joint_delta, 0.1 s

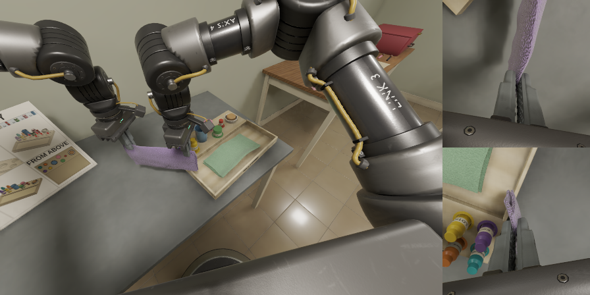R joints 118 -4 -105 97 -70 26 122, 455 30 179, 0 -1 -100, -94 35 0, 5. L joints 122 26 -120 104 -68 25 55, 524 216 177, 0 0 -100, -94 35 1, 4. Torso joints 661. Base. Head -11 49. Camera 127 -15 554, 65 -13 -75, -20 -98 0

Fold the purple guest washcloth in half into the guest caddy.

R500500500500500500502495 L500500500500500500498496 B500500500
